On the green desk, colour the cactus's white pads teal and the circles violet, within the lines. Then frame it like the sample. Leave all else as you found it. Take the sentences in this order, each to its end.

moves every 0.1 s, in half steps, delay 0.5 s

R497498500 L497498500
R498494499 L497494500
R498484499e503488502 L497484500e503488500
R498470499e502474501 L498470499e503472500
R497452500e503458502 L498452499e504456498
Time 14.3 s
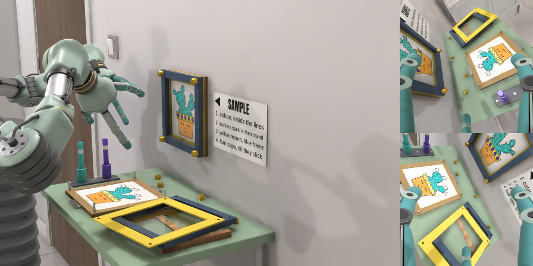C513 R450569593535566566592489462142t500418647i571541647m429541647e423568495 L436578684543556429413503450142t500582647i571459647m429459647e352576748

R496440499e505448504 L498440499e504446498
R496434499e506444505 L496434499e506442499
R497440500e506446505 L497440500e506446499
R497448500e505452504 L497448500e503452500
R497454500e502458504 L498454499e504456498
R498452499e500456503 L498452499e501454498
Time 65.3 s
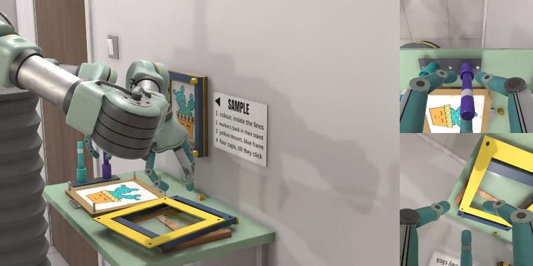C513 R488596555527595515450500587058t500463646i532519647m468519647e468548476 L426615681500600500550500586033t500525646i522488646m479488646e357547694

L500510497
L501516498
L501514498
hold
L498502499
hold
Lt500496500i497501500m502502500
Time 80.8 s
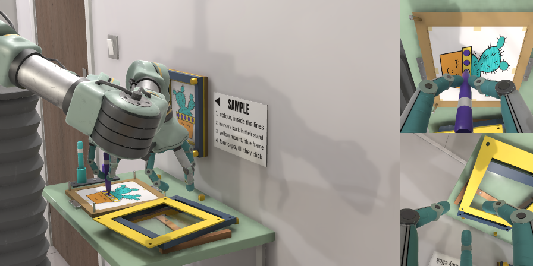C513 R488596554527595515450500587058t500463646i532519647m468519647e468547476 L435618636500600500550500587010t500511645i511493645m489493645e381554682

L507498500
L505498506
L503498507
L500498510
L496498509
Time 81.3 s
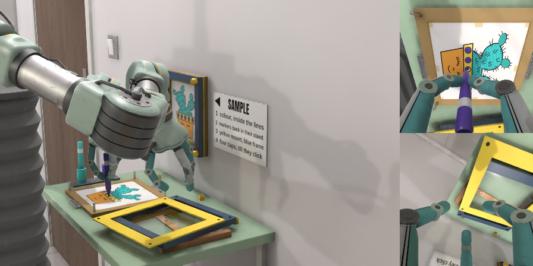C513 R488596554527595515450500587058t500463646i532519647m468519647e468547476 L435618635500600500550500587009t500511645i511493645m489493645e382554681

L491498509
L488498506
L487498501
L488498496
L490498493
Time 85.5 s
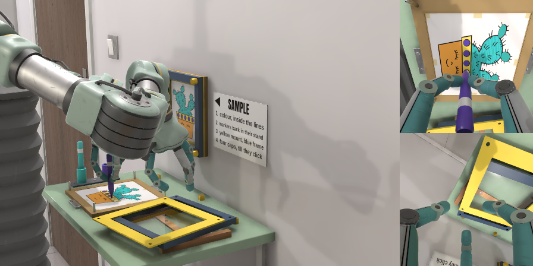C513 R488596554527595515450500587058t500463646i532519647m468519647e468547476 L437618632500600500550500587010t500511645i511493645m489493645e385555679

L491498491
L489498495
L487498498
L488498503
L491498506
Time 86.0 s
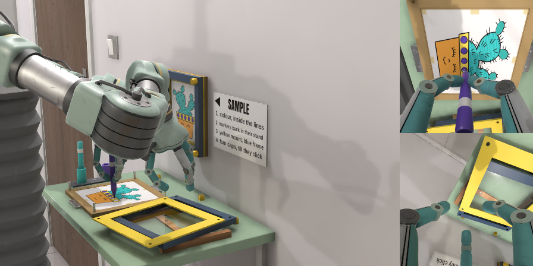C513 R488596554527595515450500587058t500463646i532519647m468519647e468547476 L439618631500600500550500587009t500511645i511493645m489493645e387555678

L494498508
L496498509
L499498509
L503498507
L505498504
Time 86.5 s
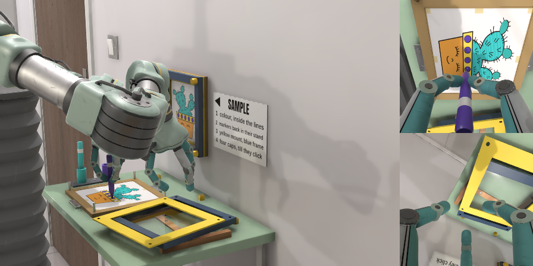C513 R488596554527595515450500587058t500463646i532519647m468519647e468547476 L438618630500600500550500587009t500511645i511493645m489493645e386555678

L507498500
L506498495
L503498492
L497498490
L492498494
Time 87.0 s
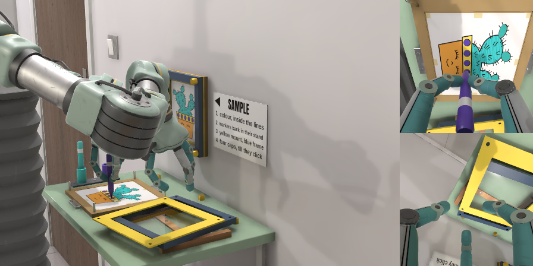C513 R488596554527595515450500587058t500463646i532519647m468519647e468547476 L437618632500600500550500587009t500511645i511493645m489493645e385555679

L490498497
L490498503
L494498505
L498498506
hold
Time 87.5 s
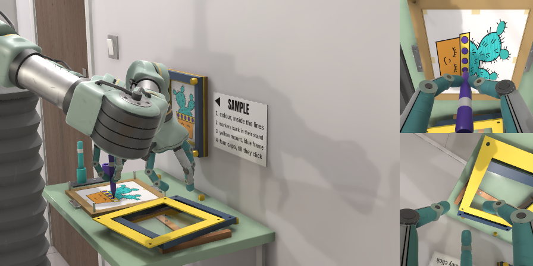C513 R488596554527595515450500587058t500463646i532519647m468519647e468547476 L439618631500600500550500587009t500511645i511493645m489493645e386555678

L500494503
L501488498
L508488481
L517490466
L516498467
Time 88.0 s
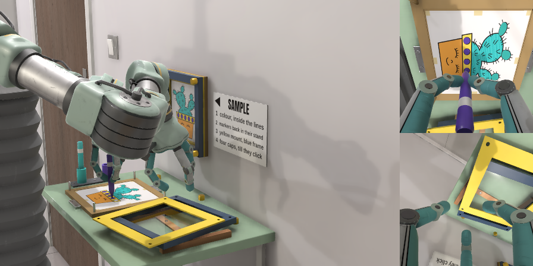C513 R488596554527595515450500587058t500463646i532519647m468519647e468547476 L438618631500600500550500586009t500511645i511493645m489493645e386555678

L508502481t499481489
L499506494
L496506499
hold
hold
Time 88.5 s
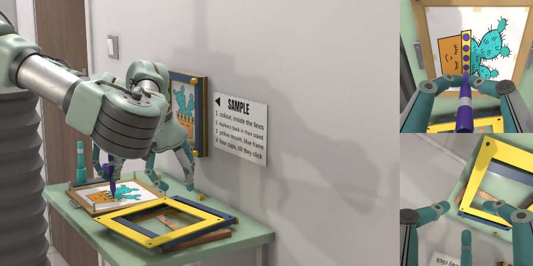C513 R488596554527595515450500587058t500463646i532519647m468519647e468547476 L439617630500600500550500587009t500511645i511493645m489493645e388554677

hold
hold
L498498499
L498498496
L496498495
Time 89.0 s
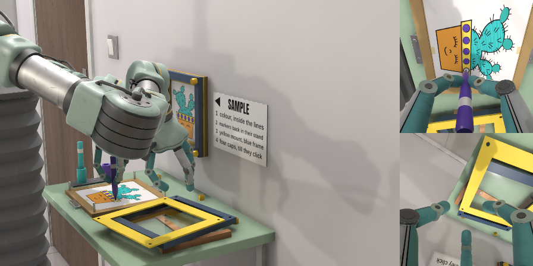C513 R488596554527595515450500587058t500463646i532519647m468519647e468547476 L441618626500600500550500586009t500511645i511493645m489493645e390555675

L492498497
L492498501
L492498504
L493498507
L496498509
L499498509
L504498508t499481489m532515474
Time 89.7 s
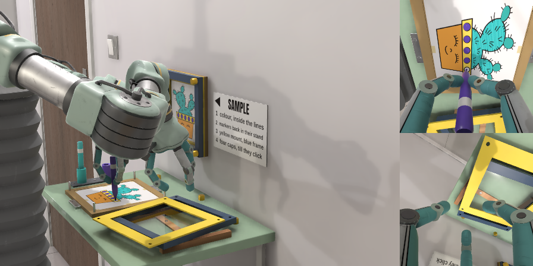C513 R488596554527595515450500587058t500463646i532519647m468519647e468547476 L441618626500600500550500587009t500511645i511493645m489493645e390555675

L506498505
L508498503t499481489
L507498497t499481489
L505498494t499481489
L501498491t499481489
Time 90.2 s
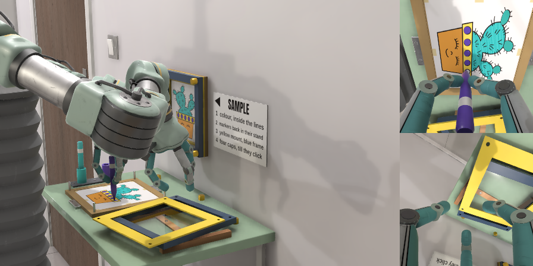C513 R488596554527595515450500587058t500463646i532519647m468519647e468547476 L440618627500600500550500586009t500511645i511493645m489493645e389555676

L497498490t499481489
L493498493t499481489
L490498493t499481489
L488498496t499481489
L487498501t499481489
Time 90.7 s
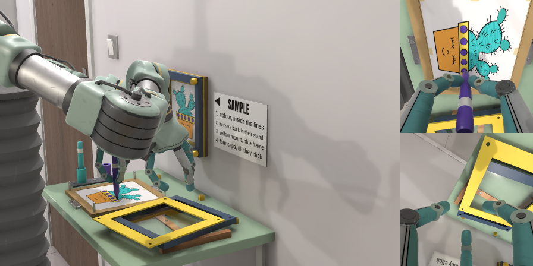C513 R488596554527595515450500587058t500463646i532519647m468519647e468547476 L442618627500600500550500587009t500511645i511493645m489493645e390555675

L489498505t499481489
L491498509t499482489m531515474
L494498508t499481489
L499498509t499481489e494508501
L503498507t499481489
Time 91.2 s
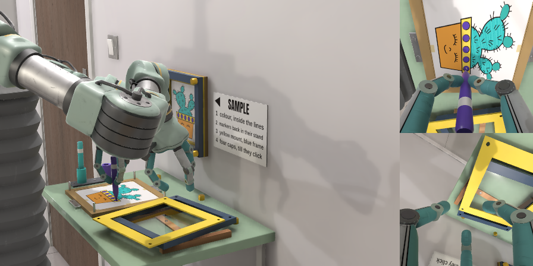C513 R488596554527595515450500587058t500463646i532519647m468519647e468547476 L441618625500600500550500586009t500511645i511493645m489493645e391555675

L506498505t499481489
L507498500t499481489m531515475
L506498495t499481489
L500498493t499481489
L495498494t499481489
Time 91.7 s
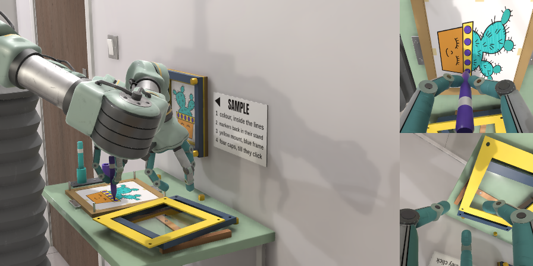C513 R488596554527595515450500587058t500463646i532519647m468519647e468547476 L440618627500600500550500586009t500511645i511493645m489493644e389555676

L492498497t499481489
L492498501t499481489
Lt499481490
L495498506t499481489
L498494503
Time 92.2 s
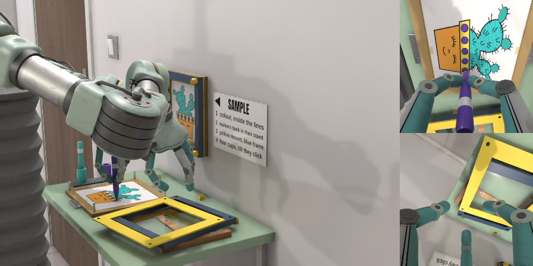C513 R488596554527595515450500587058t500463646i532519647m468519647e468548476 L441618626500600500550500587009t500511645i511493645m489493644e390555675

L499488502
L498480499
L498472499
L497464500
L497458500
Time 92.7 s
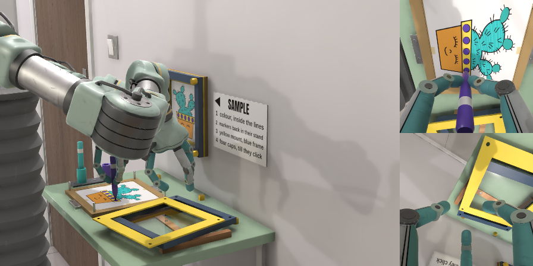C513 R488596554527595515450500587058t500463646i532519647m468519647e468548476 L441618626500600500550500586009t500511645i511493645m489493644e390555675

L497462500
L498472499
L497484500
L497492500
hold
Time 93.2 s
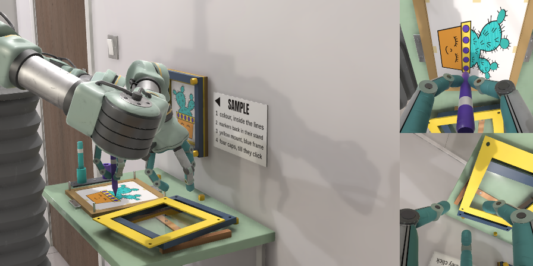C513 R488596554527595515450500587058t500463646i532519647m468519647e468548476 L441614627500600500550500586009t500511645i511493645m489493644e391553676

hold
L495494511
L491490526
L484482550
L478478571
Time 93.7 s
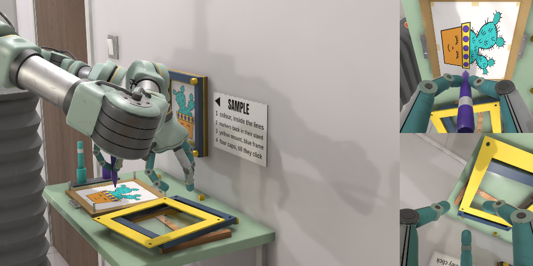C513 R488596554527595515450500587058t500463646i532519647m468519647e468548476 L441609627500600500550500587009t500511645i511493645m489493644e392548677

L472476593
L467478610e423488548
L464484622
L461488625
L463492626
L462494623
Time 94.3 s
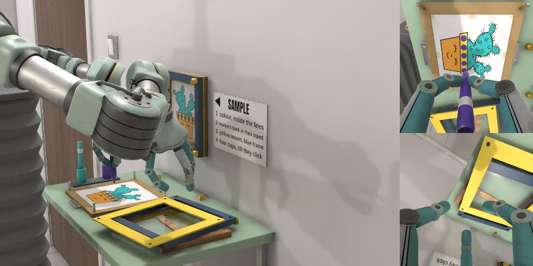C513 R488596554527595515450500587058t500463646i532519647m468519647e468548476 L439607633500600500550500587009t500511645i511493645m489493644e388546682

L466496616
L469500604
L478518575
L485536548
L492552521
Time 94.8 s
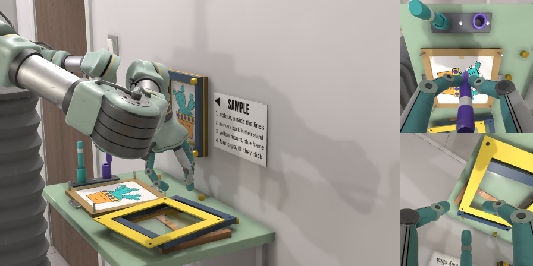C513 R488596554527595515450500587058t500463646i532519647m468519647e468547476 L432603659500600500550500586009t500511645i511493645m489493644e370543692

L497556508
L498550499
L498540496
L498530496
L498522496t499485492i476511484m525512483
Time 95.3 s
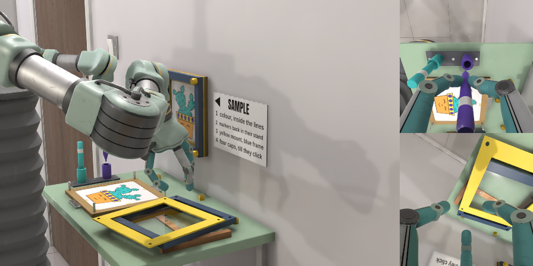C513 R488596555527595515450500587058t500463646i532519647m468519647e468547476 L427606680500600500550500586009t500511645i511493645m489493644e358542695

L497512498t500495497i491504495m509504495
L498504499t500501500i501500500m499500500
Lt500502500i501499500m498499500
Lt500503500i502498500m498498500
Lt500504500i503498500m497498500
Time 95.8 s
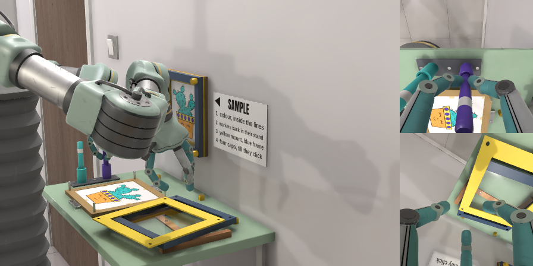C513 R488596555527595515450500587058t500463646i532519647m468519647e468547476 L426617681500600500550500587009t500511645i511493645m489493644e358548693

Lt500510500i508495500m492495500
Li507496501m493496501
Lt500506501
Li502499501m498499501
Lm499500501
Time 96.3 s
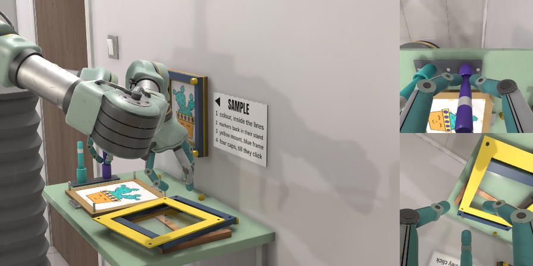C513 R488596555527595515450500587058t500463646i532519647m468519647e468547476 L426619680500600500550500587015t500515646i514492645m486492645e358549693

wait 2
R497500500499500502500 L498484499
R497502500 L498470499
R499504502498498503500 L498444499
R499506502498498503500 L497422498
R499508502498496503500 L498398499
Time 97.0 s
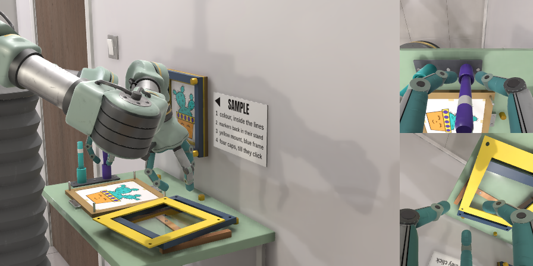C513 R488596555527595515450500587058t500463646i532519647m468519647e468547476 L427619680500600500550500587034t500525647i521487647m479487647e358549693

R499510502496496505500 L500388493500498500500t500504500i503498500m497498500
R499512502496494505500 L509406467501490496500t500512500i511494500m489494500
R498514503495494506500 L520436435501478491500
R499516504495494506500 L530472403503468490500
R499518504494494508500 L538492387503462485500
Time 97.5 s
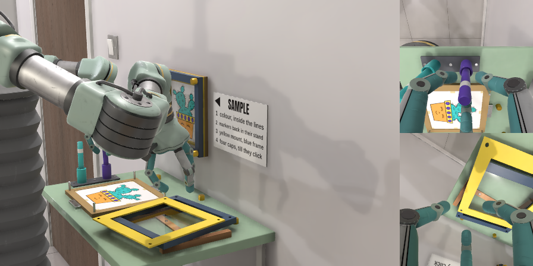C513 R488598555525596514450500586058t500463646i532519647m468519647e469548476 L427609680500600500550500587034t500525647i521487647m479488647e358545695

R501520506494494508500 L542502377503460485500t500501500e578520470
R499522504493492510500 L541506374505458484500
R498522506493492510500 L541512374505456484500
R498522506493492510500 L540514376505456484500
R498520506494492508500 L537518384501458488500
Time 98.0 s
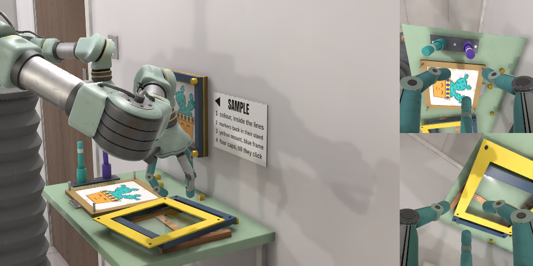C513 R488601556520597512446501584058t500463646i532519647m468519647e469549478 L430594669505600502538496592057t500536647i532482647m468482647e361536697

R499520504494492508500 L536520393497458493500
R499520504494492508500 L534526401493458500500
R497522508493492510500 L534528406492456504500e579522431
R497520508494492508500 L531530409490456507500
R498518506494492508500 L531532409490456507500
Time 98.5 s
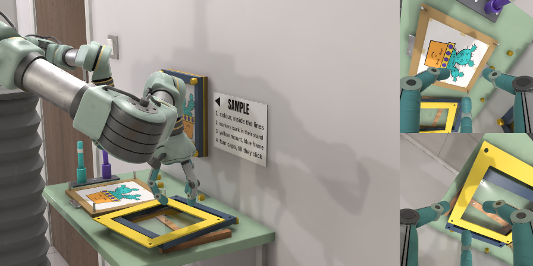C513 R488606557512599508441501581058t500463646i532519647m468519647e470551482 L440597643515598509507490599058t500537647i532481647m468482647e380539689

R498514506495494506500 L530536411490456507500
R499514504495496506500 L531538409490456507500
R499510504496496505500 L530540411490456507500
R498508503498496503500 L529538412488458506500
R498506503498496503500 L527534421491462506500e531534426
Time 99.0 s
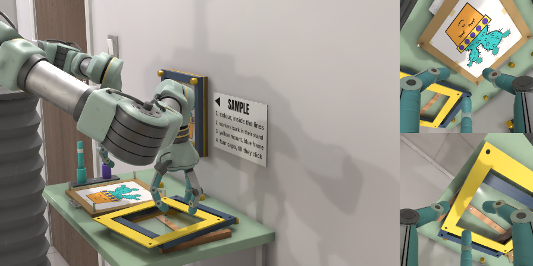C513 R488612558505600504436500577058t500463646i532519647m468519647e471553486 L448603621511599509475494597058t500537647i532481647m468482647e399542674

R496504502 L522528432491468506500e525530434
R496502502 L516520450493476503500
R496500502 L509512467496484502500
R496500502497500500500 L505506484
L499500494498496499500
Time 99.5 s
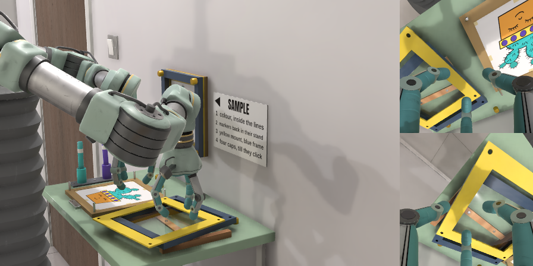C513 R488615559501600501434500575058t500463646i532519647m468519647e471555489 L455612601503600503445499583058t500537647i532481647m468482647e411547658

hold
hold
R497496500 L497496500500500500500
hold
hold
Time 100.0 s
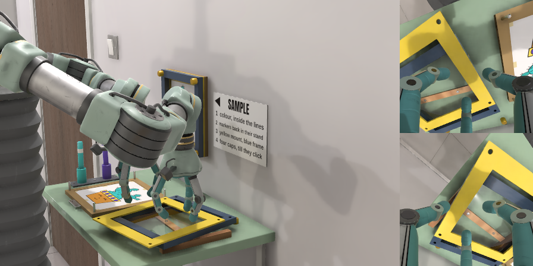C513 R488616559500600500433500574058t500463646i532519647m468519647e471555491 L458616592499600500433499574058t500537647i532481647m468482647e415551647

R500506497501500498500 L498508499
R500516497 L498518499
R499526494 L498530499502502501500
R501530496 L500532497
R501530496 L498532499
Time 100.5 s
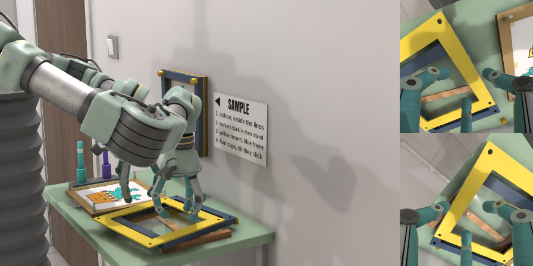C513 R488616559500600500433500574058t500463646i532519647m468519647e471555491 L458616592500600500433500574058t500537647i532481647m468482647e415551648

R498528499 L498528499
R497522500 L497524500
R496516502 L497518500
R497508500
hold
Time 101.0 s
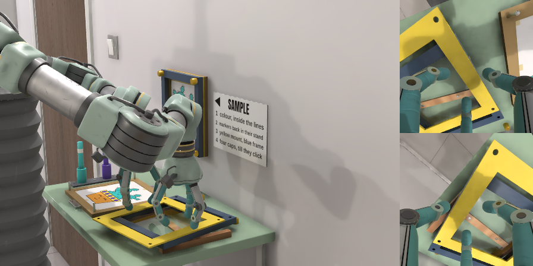C513 R488621558500600500433500574058t500463646i532519647m468519647e470557490 L459621592499600501433499575058t500537647i532481647m468482647e414554646

hold
Rt500503500i497498500m503498500 Lt500495500i496502500m504502500
Rt500504500i496498500m504498500 Li496503500
Rt500504500i496498500m504498500 Lt500494500i496503500m505503500
Rt500504500i496498500m504498500 Lt500494500i496503500m504503500
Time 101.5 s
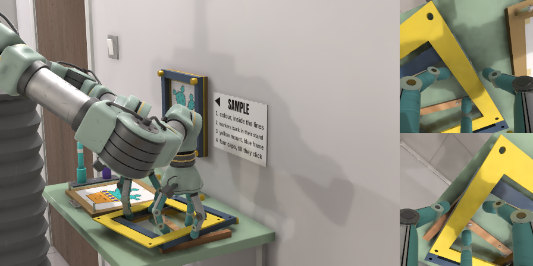C513 R489625558500600500433500574058t500463646i532519647m468519647e468560491 L458626592499600501433499575058t500537647i532481647m468482647e413557644

Rt500504500i496497500m504498500 L497498500t500494500i496502500m504503500
Rt500504500i496497500m504497500 Lt500494500i496502500m505502500
Rt500504500i496497500m504497500 Lt500500499i495502500m501500500
Rt500499500i496498500m504497500 Li495503500
Ri495497500m500499500
Ri495497500 Li495504500
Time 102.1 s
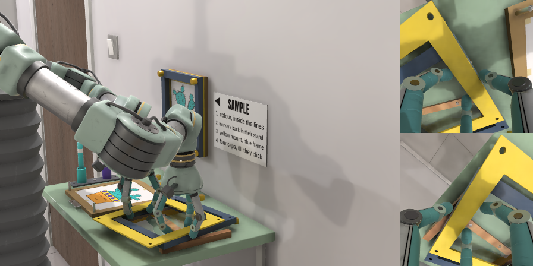C513 R489625558500600500433500574048t500468646i528516646m472516647e468560491 L458626592499600501433499575046t500530647i528484647m473484647e413558644

Ri495497499m499500499 Li498502499m502502499
Ri494496499 Lt500495499i493505497m507505498
Lt500491497i488508494m512508495
Rt500502499i496497498m504498499 Lt500489496i486510493m514508494
Rt500507498i492494496m510495497 Li488510494m512507495
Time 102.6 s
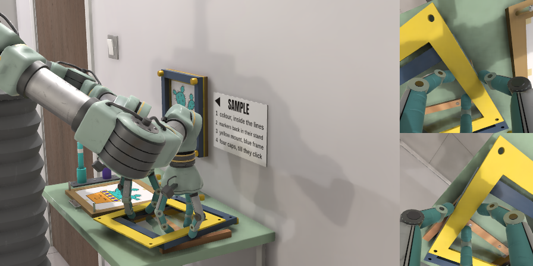C513 R488625558500600500433500574041t500469646i523514647m475514647e468560491 L459626591499600501433499575042t500529646i523485647m474484647e413558644

Rt500510497i488491493m514492495 Lt500489497m510507496
Rt500510497 Li490511495m508508497
Rt500511497i489490494
hold
Rm508492496
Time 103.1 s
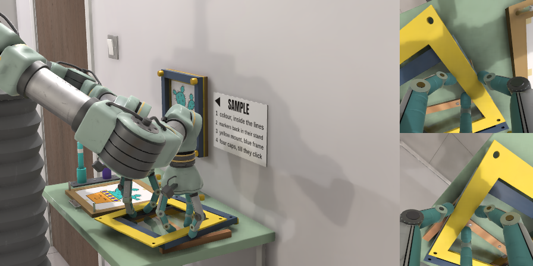C513 R488625558500600500433500574039t500469646i518513647m475514646e468560491 L459626591499600501433499575035t500528646i519486646m479487645e413558644

Lt500489496i491512495m508508496
Ri491489494
L496496502
R497488500 L496488502
R497476500 L496476502i492513495m507509496
R498462503i492488495m507491496 L495462504
R494454508 L492454511
R481460526500504500500 L483462530500502500500
R468472544500506500500 L472474552500506500500
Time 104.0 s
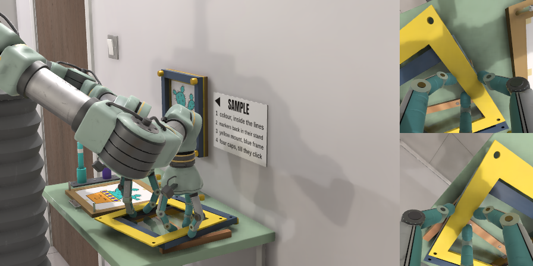C513 R488625558500600500433500574031t500471646i515512645m480513645e468560491 L459626591499600501433499575034t500527646i519486646m480487646e413558644

R454488563500508500500 L462488573500508500500
R449494574500508500500e505518568 L455496586500508500500e450504575
R444498581500508500500t500512496m506491497 L453500592500508500500e442508577
R443498582500508500500 L452500594500508500500
R443498582500510500500 L452500594500510500500i492514494m506508496
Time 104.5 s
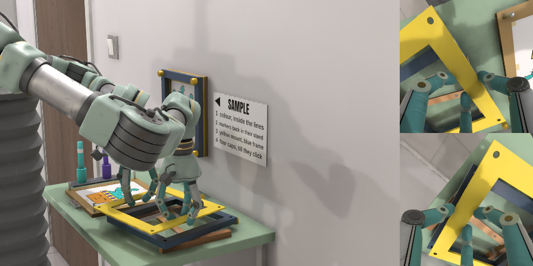C513 R487619560500600500434500575032t500471646i516512646m480513645e470557491 L457619594499600501434499575034t500528646i519486646m480487646e414553647

R444498581500510500500 L453500592500510500500
R444500581500510500500 L453500592500510500500
R443500582500508500500 L453500592500508500500
R443500582498508499500e486512591 L452500594500508500500
R443498582500508497500 L452500594500510500500i493514495m505508497
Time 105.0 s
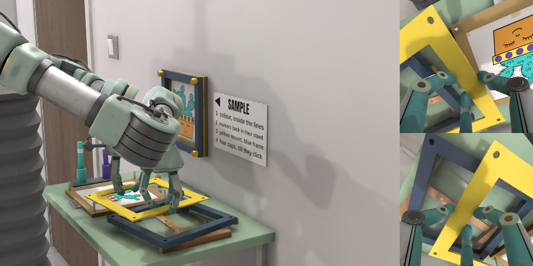C513 R476618577500600500438500579032t500471646i516512646m480513646e472560505 L449619612500600500439500579034t500528646i519486646m480487646e404553663

R443498582501510498500t500511496i493488495m505490497 L453500592502510501500
R444498581501510498500 L453500592502510501500
R444500578500510500500 L455500589502508501500e425496539
R447500573500508500500 L458500586500508500500
R454502563500508500500 L463502572501508498500
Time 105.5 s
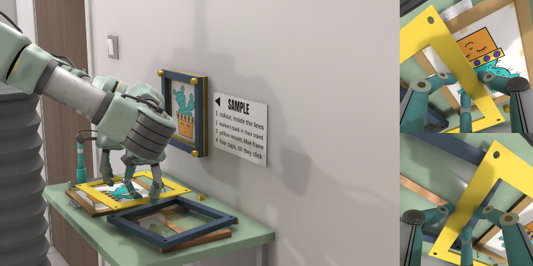C513 R465619595500600500444500583032t500471646i516512646m480513646e471561523 L439619632500600500444500583034t500528646i519487646m480487646e390552678

R464504550500506500500 L469504559
R478508531 L480508538t500488495m504509497
R488510513 L489510519502502501500
Re489514505
hold
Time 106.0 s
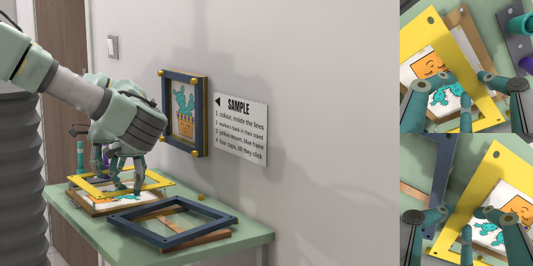C513 R453619612501600500449500586032t500471646i516512646m480512646e467562542 L430619651499600500450500586034t500528646i519487646m479487646e373550687

R501500496m504490497
hold
hold
R500504493 L500504500
R501512491501502498500 L502510497
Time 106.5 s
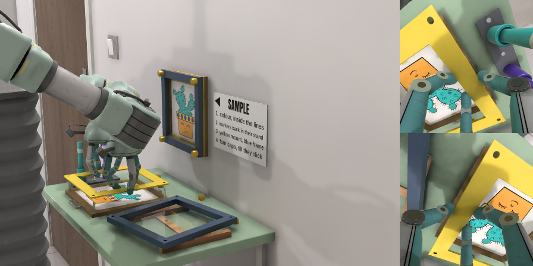C513 R449621619501600500451500587032t500471646i516512646m480512646e463563550 L427621657500600500452499588035t500528646i519487646m479487646e367550690

R503516490 L502516497
R501516491 L500516497
R500514493 L498514499
R501512496 L498512499
R501508496 L500506500501500498500
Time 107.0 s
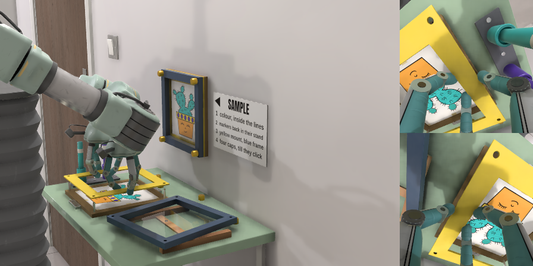C513 R449621619501600500451500587032t500471646i516512646m480512646e462564549 L427622657500600500452499588035t500528646i519487646m479487646e366550690

hold
hold
L498498499i493513495m503509497
hold
hold
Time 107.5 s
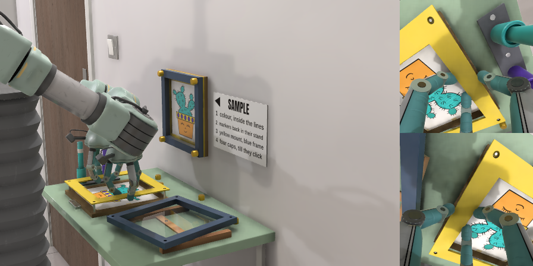C513 R449625618501600501452500588032t500471646i516511646m479512646e461566548 L428625657500600501452499588035t500528646i519487646m479487646e367552689

R501504496 L498504499
R501508496 L498508499
R501516496 L498516499
R501518496 L500518500
R499516494 L500516500
R499510494t500509497i494493497m504494498 L500510500t500490496i494507496m504506498
Rt500503499i498497499m501497499 Lt500497499i498503499m501502499
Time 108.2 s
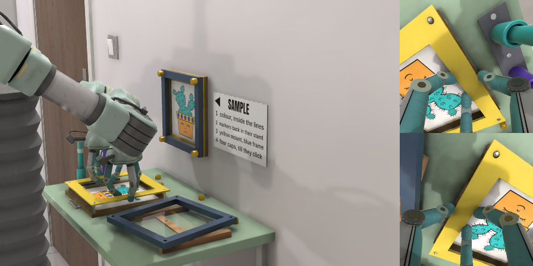C513 R449626618501600501452500588032t500471646i516511646m479512646e461567548 L428626657500600501452500588035t500528646i519487646m479487646e367553689

R501502496t500499500i501500500m499500500 Lt500501500i501500500m499500500
Rt500498500i502500500m498501500 Lt500502500i502499500m498499500
Rt500497500i503501500m497501500 L498502499t500503500i503499501m497499500
Rt500496500i504501500m496501500 Lt500504500i505498501m496499500
Rt500495500i513505500m491503500 Lt500505500i511496501m492497501
